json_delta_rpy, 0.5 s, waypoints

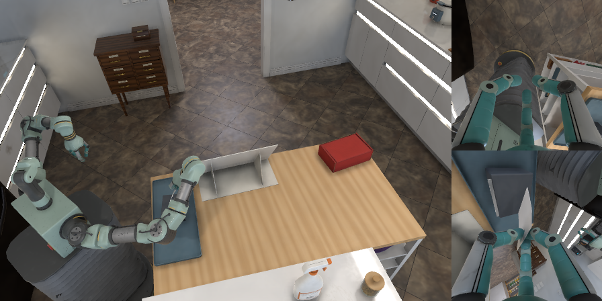R 456 -357 217, -11 56 -82, -16 80 57, 0, tips 0 -14 143, 4 -2 145, -6 1 145. L 324 235 175, 0 0 -100, 100 0 0, 22, tips 0 19 147, 16 -9 147, -16 -9 146. Base. Camera -52 -1166 1370, 51 47 -72, 61 -79 -8

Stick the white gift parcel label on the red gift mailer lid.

{"right": {"position": {"x": -17.7, "y": 23.4, "z": -1.2}, "rotation": {"roll": -9.2, "pitch": -1.9, "yaw": 34.8}, "grip": 0.04, "thumb": {"thumb_x": 0.0, "thumb_y": 4.9, "thumb_z": -2.2}, "index": {"index_x": -15.4, "index_y": -4.1, "index_z": -9.3}, "middle": {"middle_x": 15.4, "middle_y": -6.6, "middle_z": -9.7}}, "left": {"position": {"x": 0.0, "y": -0.2, "z": 0.0}, "rotation": {"roll": -0.1, "pitch": 0.0, "yaw": 0.0}, "grip": 0.16, "thumb": {"thumb_x": 0.0, "thumb_y": -0.1, "thumb_z": 0.0}, "index": {"index_x": 0.6, "index_y": -0.7, "index_z": -0.2}, "middle": {"middle_x": -0.4, "middle_y": -0.6, "middle_z": -0.2}}, "base": {"forward": -0.1, "left": -0.3, "turn_left": 0.0}}
